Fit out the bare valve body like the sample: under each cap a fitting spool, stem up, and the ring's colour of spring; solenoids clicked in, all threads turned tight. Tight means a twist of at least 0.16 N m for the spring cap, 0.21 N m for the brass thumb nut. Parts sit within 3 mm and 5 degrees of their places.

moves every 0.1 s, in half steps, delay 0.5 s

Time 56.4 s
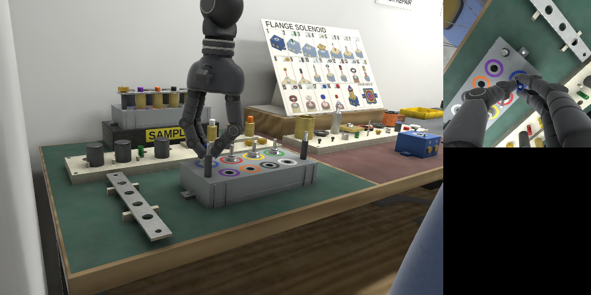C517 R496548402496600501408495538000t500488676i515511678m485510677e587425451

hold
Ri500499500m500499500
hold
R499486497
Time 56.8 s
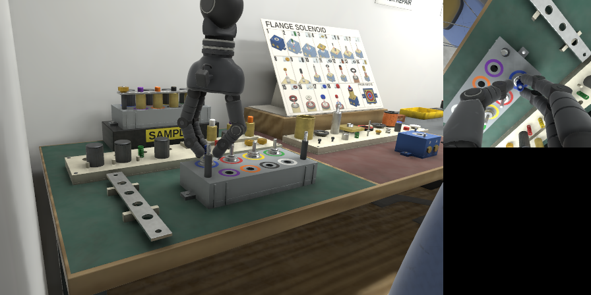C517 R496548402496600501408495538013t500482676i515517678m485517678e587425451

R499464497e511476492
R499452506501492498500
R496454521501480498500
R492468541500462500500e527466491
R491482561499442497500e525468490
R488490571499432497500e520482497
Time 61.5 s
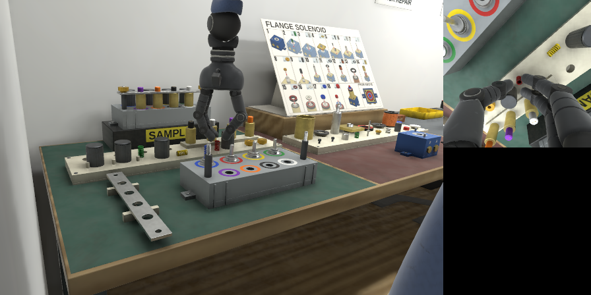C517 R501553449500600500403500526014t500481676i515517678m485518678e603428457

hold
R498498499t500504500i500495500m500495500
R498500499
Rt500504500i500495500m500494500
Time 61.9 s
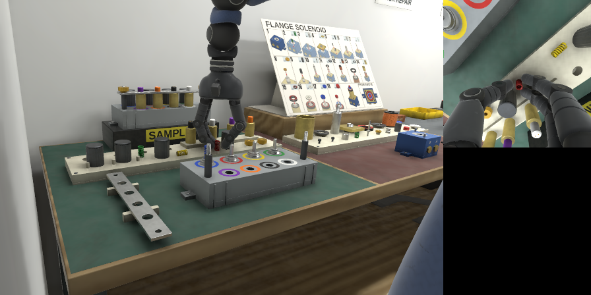C517 R501558449500600500403500526014t500481676i515517678m485518678e602431458

Rt500504501i500495500m500494500
Rt500504500i500495500m500494500
Rt500505500i500495500m500495500
Rt500502499i500498499m500498499
Rt500503498i500498498m500498498
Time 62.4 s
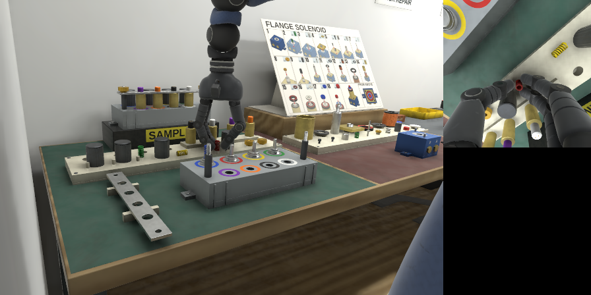C517 R501558449500600500403500526008t500484676i515514678m485515678e602431458

Rt500503498i500498498m500498498
R501496498t500505498i500495498m500496498
Ri500495499m500496499
R500492496
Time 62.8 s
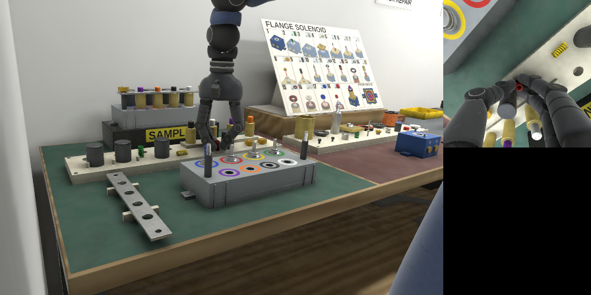C517 R501558449500600500403500526000t500487677i515510679m485509679e602431458

R500474496e501484494
R499450493e505470489
R502422479e516458486
R508404459e523450482
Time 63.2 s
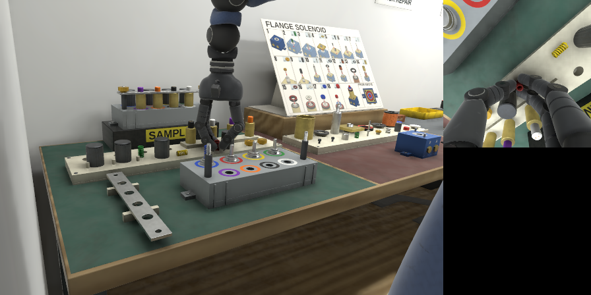C517 R501558449500600500403500526000t500488676i515510678m485509678e602431458

R513418426501500503500e523456485
R518446399e517470489
R521476389499500502500e505486494
R521496385499500502500e496498498
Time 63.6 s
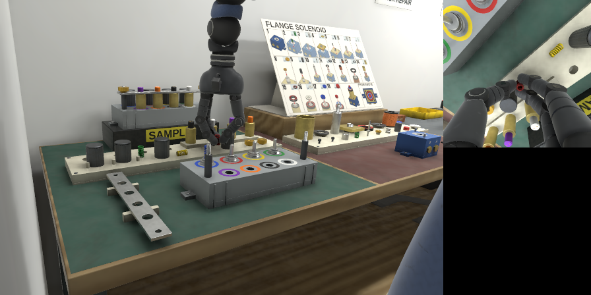C517 R501553449500600500403500526000t500488676i515510678m485507677e603427457

R519508397499500502500e491502500
R515516418499500502500e487508503
R508520450
R502522479
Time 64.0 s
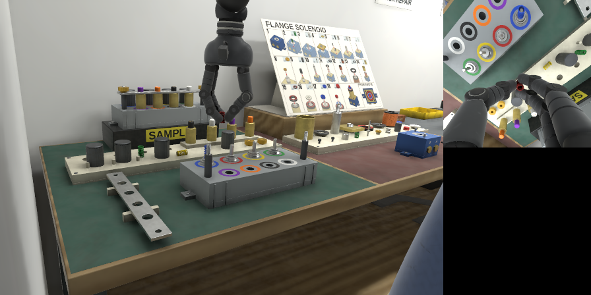C517 R504536434498600501403498526000t500488676i515510678m485507677e607417453

R501516494
hold
hold
hold
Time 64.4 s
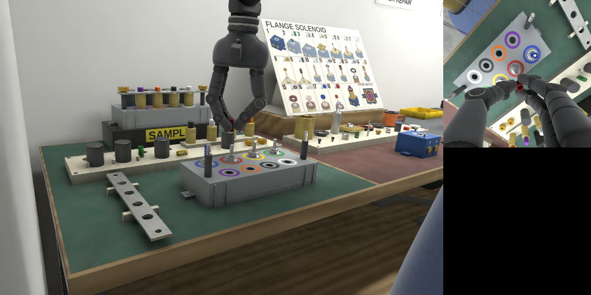C517 R508537412496600502404495526000t500488676i515510678m485507677e605416452

hold
hold
R499500497
R500502496
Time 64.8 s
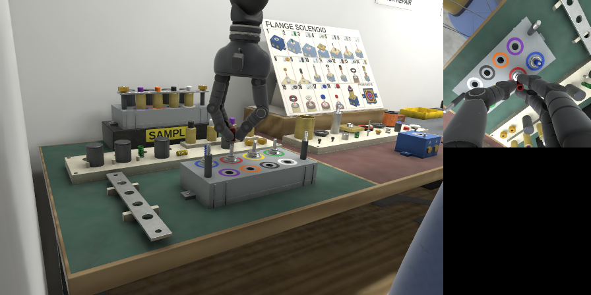C517 R508541410496600501404496526000t500488676i515510678m485507677e604418453

R500504496502500501500
R499504497
R499502497
R499502497
R499502497
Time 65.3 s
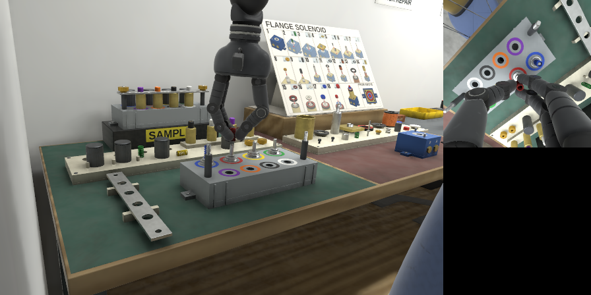C517 R508541410496600501404496526000t500488676i515510678m485507677e604418453

R499504497
R499506497
R499506497
R499508497
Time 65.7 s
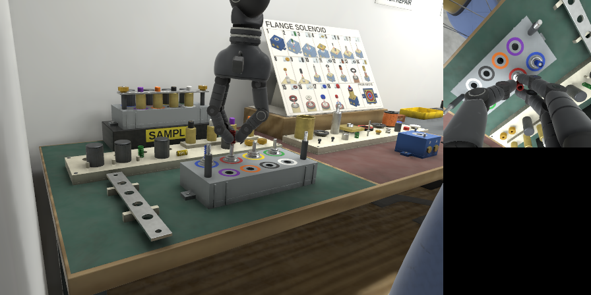C517 R508542410495600501404495526000t500488676i515510678m485507677e603419453

R500508496
R500508496
R499508497
R499508497
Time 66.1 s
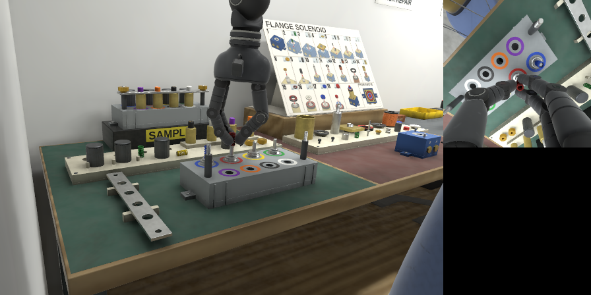C517 R508543410495600501404495526000t500488676i515510678m485507677e603420453

R499508497
R499506497
hold
hold
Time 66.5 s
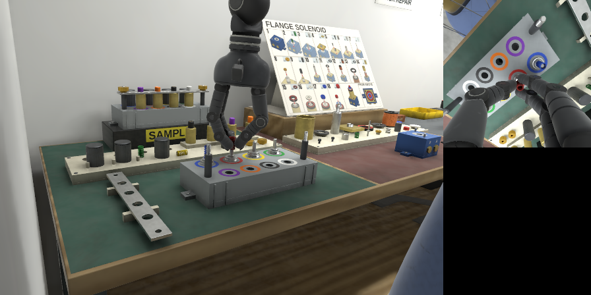C517 R508546410495600501404495526000t500488676i515510678m485507677e602422454

hold
Rt500503499i500497499m500499500
Rt500499500i500501499m500504500
Rt500494500i500506499m500509500
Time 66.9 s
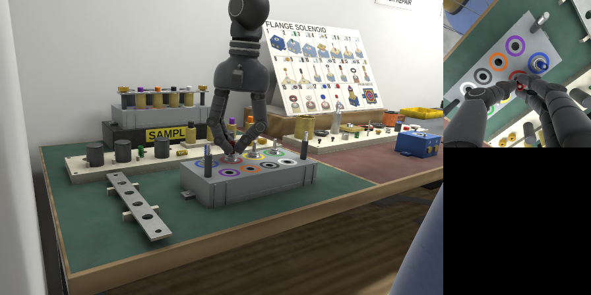C517 R508548410495600501404495526000t500488676i515510678m485507677e601423455

Rt500493500i500507499m500510500
Rt500494500i500507500m500510501
Ri500506501
Ri500502500m500502500
hold
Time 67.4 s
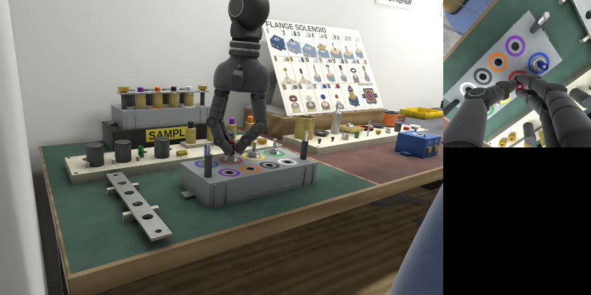C517 R508548410495600501404495526000t500488676i515511678m485508678e601423455

Ri500499500m500499500
R499496497
R499484497e508490497
R499464497e514480494
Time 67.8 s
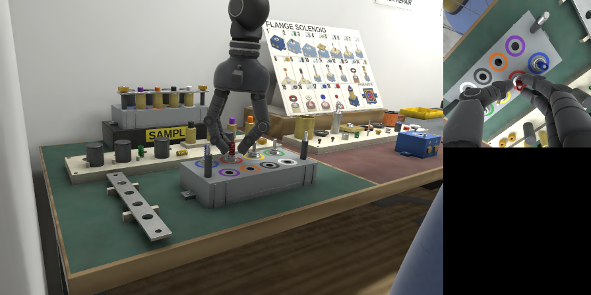C517 R508548410495600501404495526015t500481676i515519678m485519678e601423455

R491456504500490500500e514476491
R477464518500474500500e505480491
R467476526501454498500e492472485
R463488528499432497500e485470481
R463492528501420498500e481480484
R463494528501416498500e480486487
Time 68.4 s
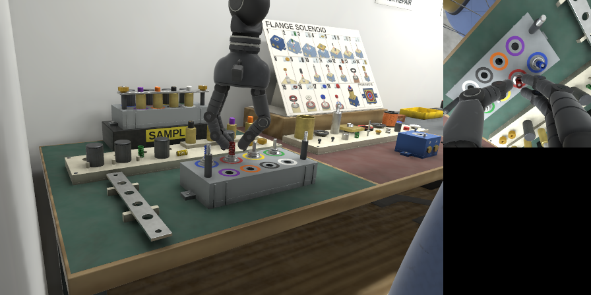C517 R508544410495600501404495526014t500481676i515518678m485518678e603420453

R466496527501416498500e475486487
R464496526502416501500e472484484
R464498526502416501500e469484482
R463500528503414499500e464484479
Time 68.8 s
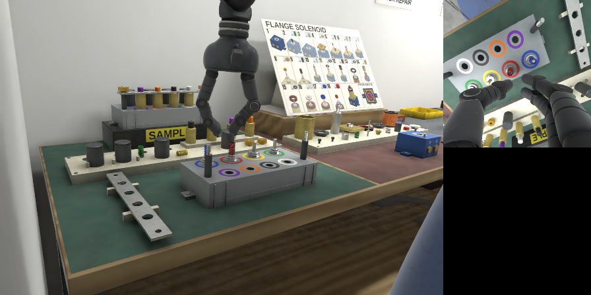C517 R502539415496600499400496492014t500481676i515518678m485518678e601414450

R463500528503412499500e460484477
R464504526503412499500e461484475
R465508529504412502500e459486474
R466514527504410502500e458490476
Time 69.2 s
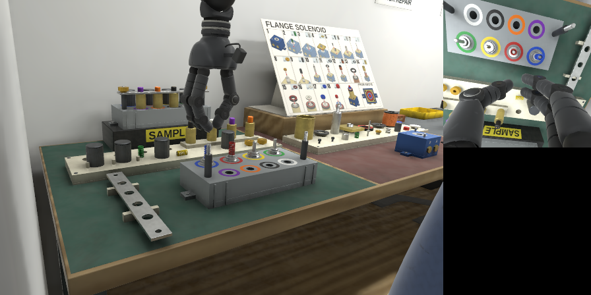C517 R494538422498600497426496433014t500481676i515518678m485518678e595410446

R467520526504412502500e456496477
R472534519504430502500e460508486
R480544512502454501500e468520497
R491540504502478501500e479522505
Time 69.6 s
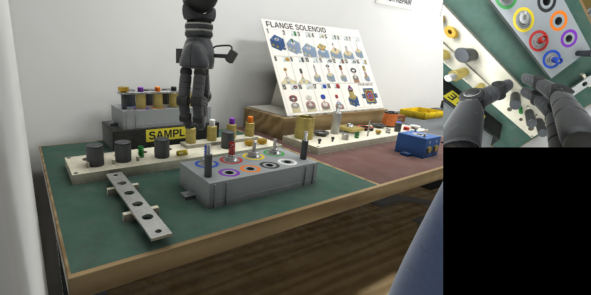C517 R486539429500600497483497401014t500481676i515518678m485518678e586405440

R500528500
R501512498
hold
hold
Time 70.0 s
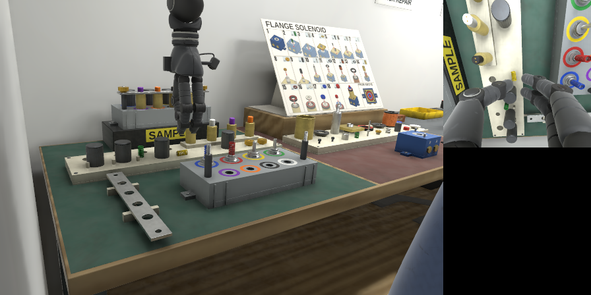C517 R479545435500600499545499410014t500481676i515518678m485518678e577404435

hold
hold
Rt500495502i500505502m500504502
Rt500477507i500523506m500523506
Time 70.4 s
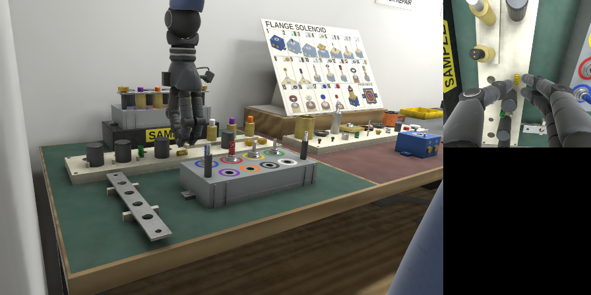C517 R478552437500600500553500415014t500481676i515518678m485518678e574407436

Rt500452507i500546506m500546506
Rt500440500i500556500m500556500
Rt500449493i500551494m500551494
Rt500470493i500533493m500533493
Rt500486496
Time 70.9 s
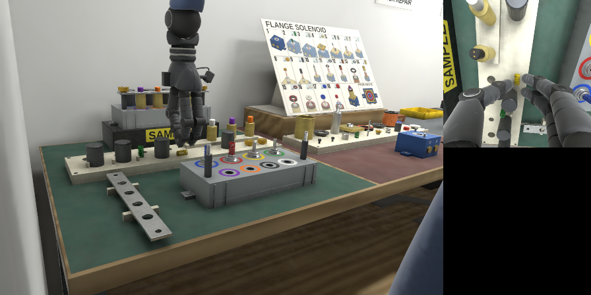C517 R478552437500600500553500415019t500478677i515520679m485520679e574407436

hold
Rt500499499i500500499m500501499
Rt500510500i500491500m500491500
Rt500512500i500488500m500488500
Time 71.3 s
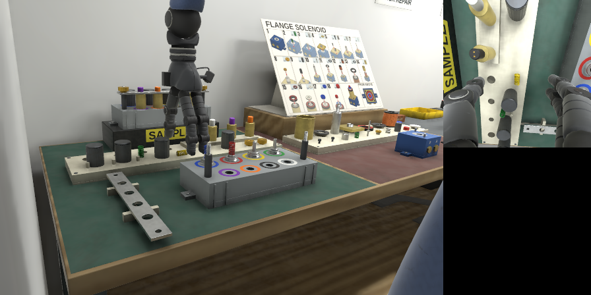C517 R478552436500600500553500415141t500416679i515580681m485579681e574407436

Rt500511500i500488500m500488500
Rt500509499i500489499m500489499
Rt500507500i500489500m500489500
Rt500506500i500488500m500489500
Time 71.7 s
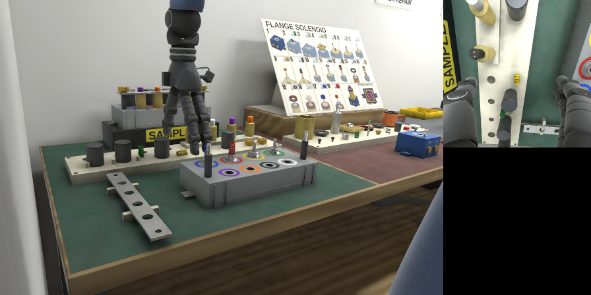C517 R478552437500600500553500415152t500408677i515589678m485589678e574407436

Rt500506500i500488500m500488500
Rt500507499i500488500m500488500
Rt500508499i500488500m500488500
Rt500508500i500488500m500488500
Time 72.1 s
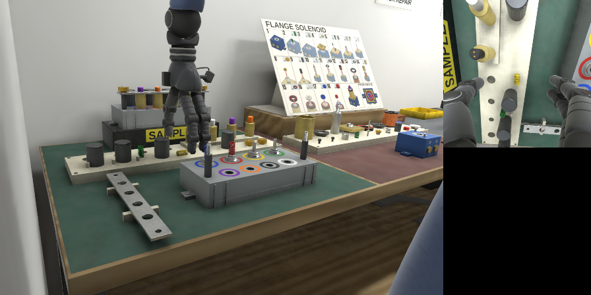C517 R478552437500600500553500415127t500423677i515573678m485573678e574407436

Rt500509500i500488498m500488499
Rt500509500i500488492m500488493
Rt500510500i500488487m500488488
Rt500510500i500488485m500487484
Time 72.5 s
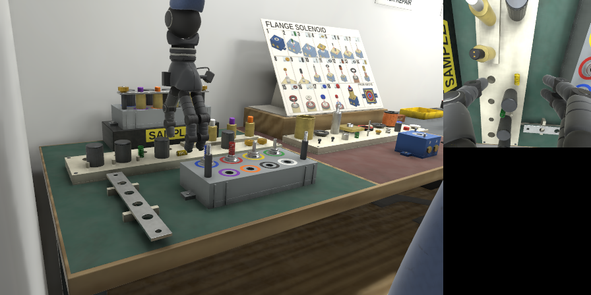C517 R478552437500600500553500415105t500431677i515559678m485559678e574407436

Rt500510499i500489489m500489488
Rt500512491i500489494m500490493
Rt500512487i500490498m500491498
Rt500512484i500494500m500494500
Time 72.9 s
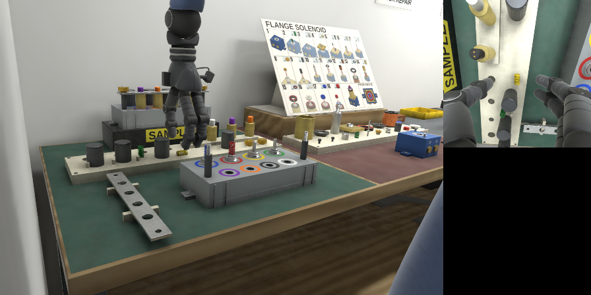C517 R478552437500600500553500415079t500441677i515543673m485544674e574407436

Rt500511489i500495500m500495500
Rt500509494m500496500
Rt500507499
Rt500505500
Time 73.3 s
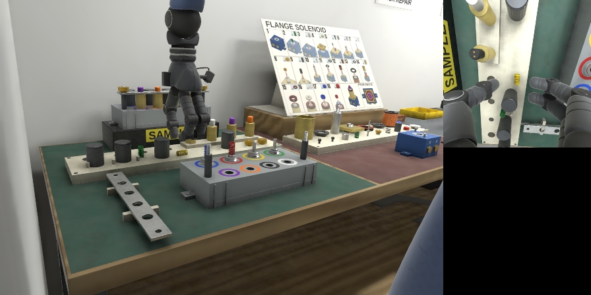C517 R478552437500600500553500415051t500456672i515529660m485530660e574407436

Rt500505500
Ri500499499m500499499
Rt500503499i500498499m500498499
Rt500500499i500499500m500499500
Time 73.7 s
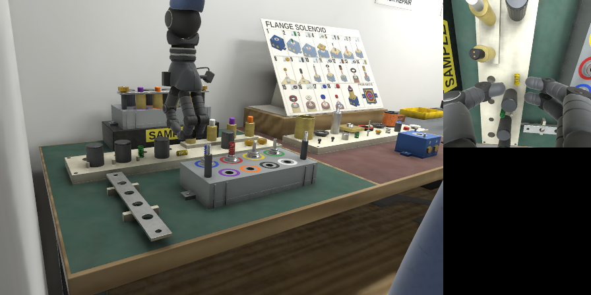C517 R478552437500600500553500415032t500469658i515523660m485524660e574407436

Rt500502499i500498500m500499500
Rt500501501i500501501m500501501
Rt500501501
Rm500501500
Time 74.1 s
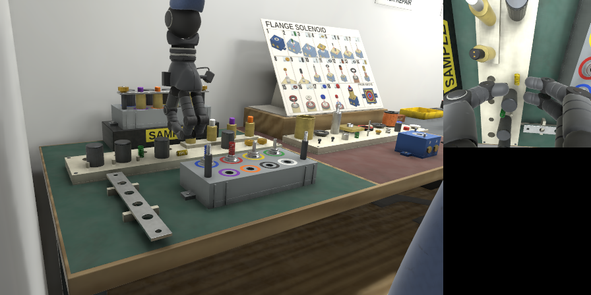C517 R478552437500600500553500415025t500474658i515522659m485522660e574407436

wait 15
R499486497
R499478497
R500502496
R500536496
R498542499
R498528499e494534520
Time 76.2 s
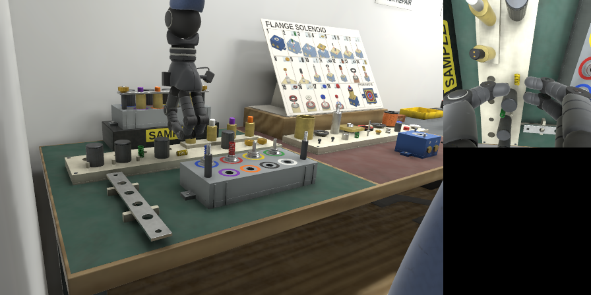C517 R478552437500600500553500415024t500476659i515522660m485522660e574407436

R499510497
hold
hold
R500498496
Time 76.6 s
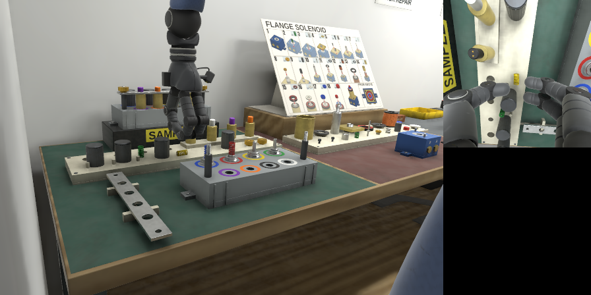C517 R479553436500600500553500415024t500476659i515522660m485522660e573409437

hold
hold
hold
R499500497500498500500
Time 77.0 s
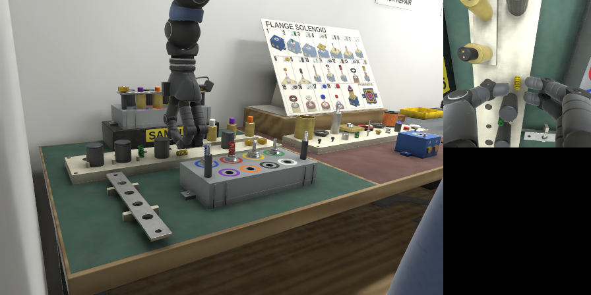C517 R478557437500600500553500415024t500476659i515522660m485522660e573412439

R498504499500496500500
R498508499
R499510497
R499510497
R499508497
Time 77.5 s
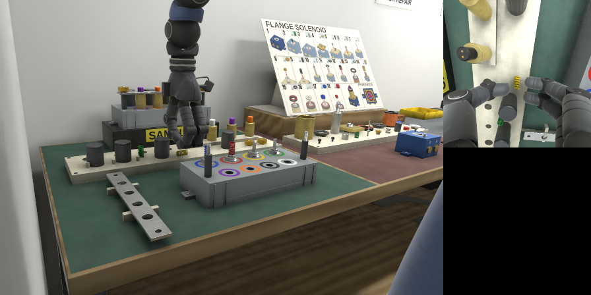C517 R478557436500600500553500415024t500476659i515522660m485522660e573412439

R499508497
R499508497
R499508497
R499508497
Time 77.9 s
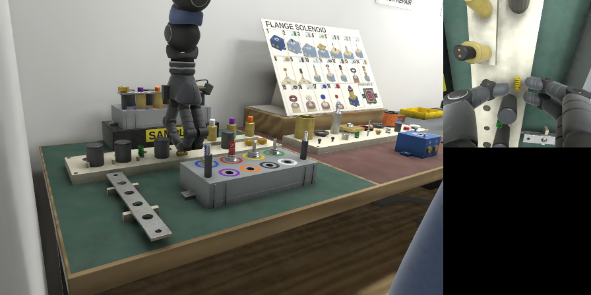C517 R478559436500600500554500416024t500476659i515522660m485522660e572414439

R499506497
hold
hold
hold
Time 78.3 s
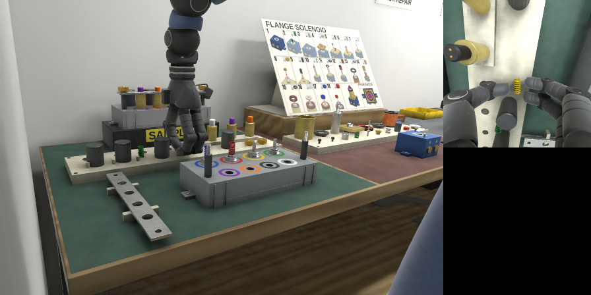C517 R478562436500600500554500416024t500476659i515522660m485522660e571415440

Rt500505500i500495500m500495500
hold
Rt500505500i500495500
Rt500504500i500495500m500495500
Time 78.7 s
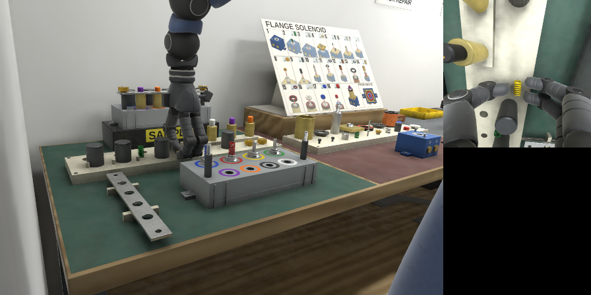C517 R478563436500600500554500416024t500476659i515522660m485522660e571417441

Ri500495500m500495500
Rt500503500i500495500m500495500
Rt500499500i500498500m500499500
R501500498t500501498i500499499
Rt500502498m500499499
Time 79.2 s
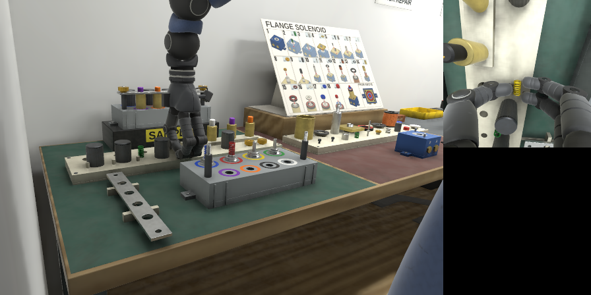C517 R478563436500600500554500416014t500481659i515518660m485518660e571417441

Ri500499499
R499498497t500503499i500498499m500497499
hold
R499500497
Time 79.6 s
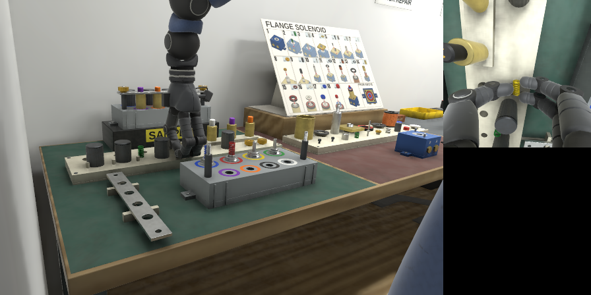C517 R478563436500600500554500416010t500482659i515514661m485514660e571416441

Ri500497499
hold
hold
hold
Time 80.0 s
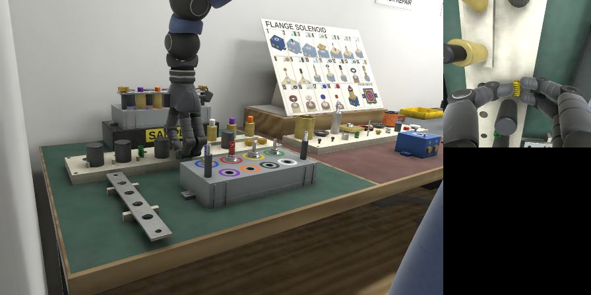C517 R478564436500600500554500416009t500483658i515514660m485514660e571417441

hold
hold
hold
hold
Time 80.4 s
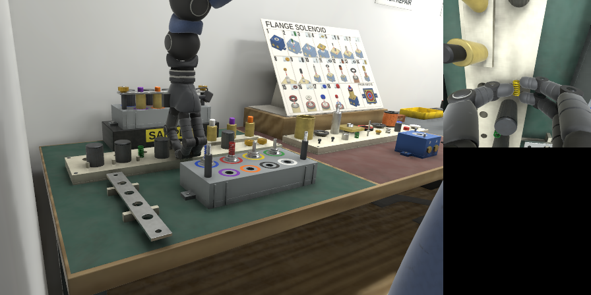C517 R478564436500600500554500416008t500483658i515513660m485514660e571417441

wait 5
R499494497
R499492497
R499486497
R501480498
R501478498
R499476497
R499474497t500502500m500498499
R499476497
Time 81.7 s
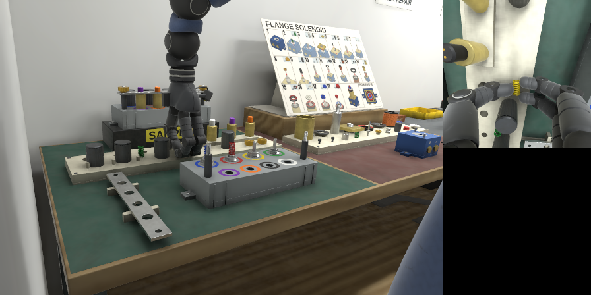C517 R478563436500600500554500416008t500483658i515513660m485514660e571416441

R499486497
Rt500503499m500497499
hold
Ri500498500
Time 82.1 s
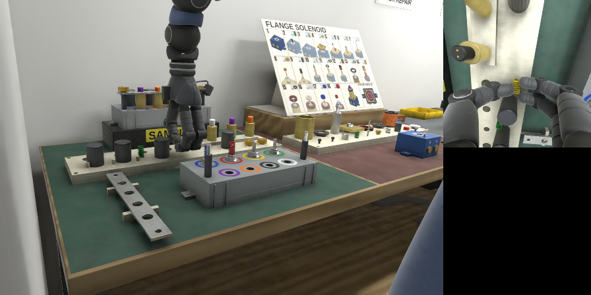C517 R478559436500600500554500416007t500483658i515513660m485513660e573414440

hold
hold
R499476497
R499454497
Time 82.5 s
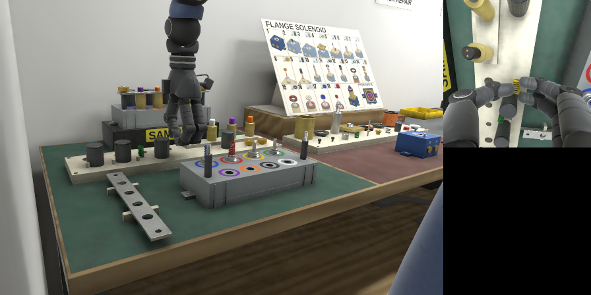C517 R478556437500600500554500416006t500484659i515513660m485513660e573412439

R502442496497504501500e518472491
R504440497495510504500
R506440497488528510500
R510444498478546511500e584516543
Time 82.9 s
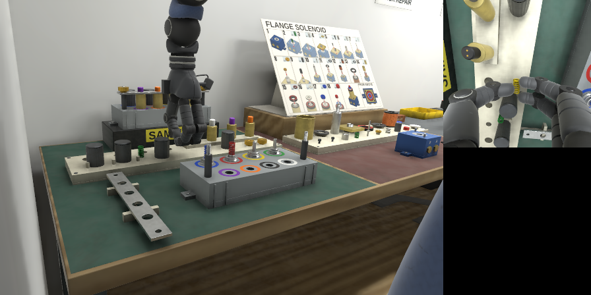C517 R478556437500600500554500416006t500484659i515512660m485513660e573412439

R517452498469558513500e599530553
R520458492463566515500e617550565
R526464489458570512500e626572570
R532470485453570507500e630590567
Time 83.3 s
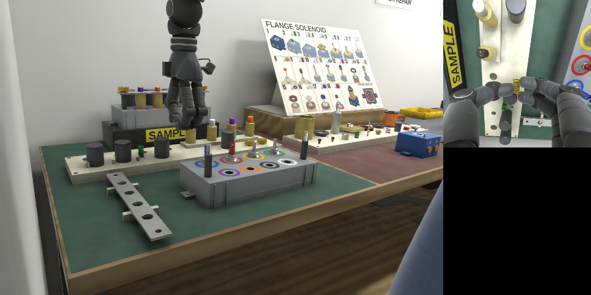C517 R478545436498600498551499414006t500484659i515512660m485513660e579406438

R535474484450568506500e632602559
R540484483443566502500e634614551
R546492481437566497500e631626543
R549498480430564491500e629636533
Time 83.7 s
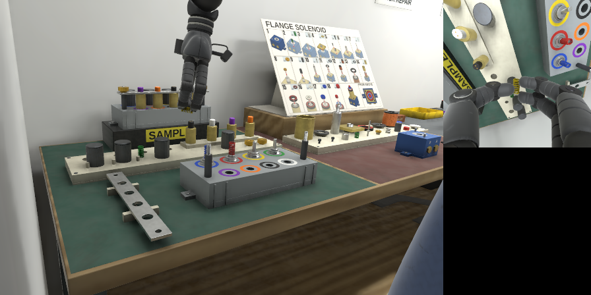C517 R481534435483597481512483402006t500484659i515512660m485513660e601411449

R549502478425562488500e631642520
R549504478422558485500e621642506
R549502478423548483500e613628495
R545504478422540480500e597622487
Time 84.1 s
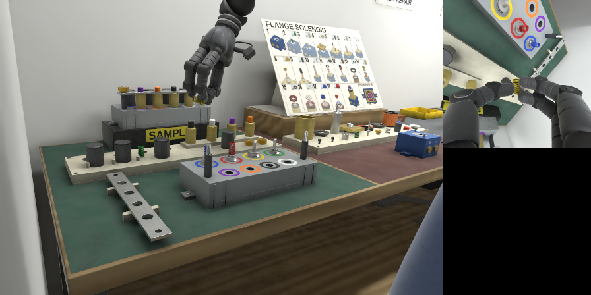C517 R489528432464584461465449422006t500484659i515512660m485513660e630431461

R542504479422534480500e588614482
R540506480423530478500
R539508482426522478500
R537514481430516479500
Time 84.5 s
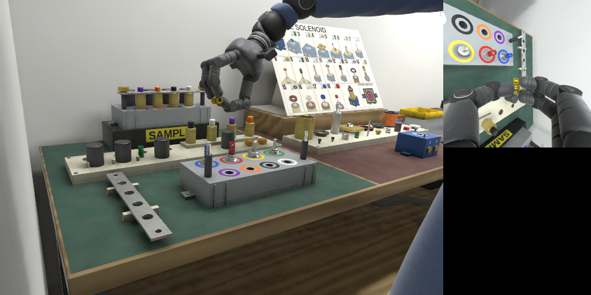C517 R500528428446562443435426482006t500484659i515512660m485513660e657460465

R534520482432512479500e549586471
R535528480434508480500e545578469
R529538483446504483500
R517548489466502492500
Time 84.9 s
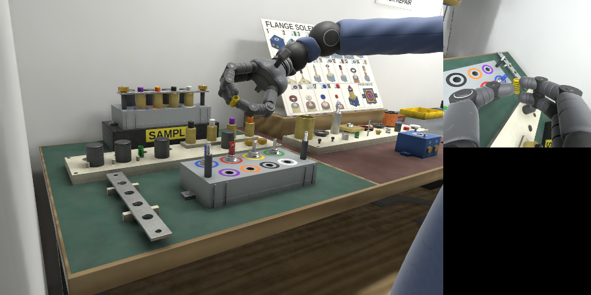C517 R509528423435534432427445541006t500484659i515512660m485513660e677483460

R506548492482500495500
R501536494
R498520495
hold
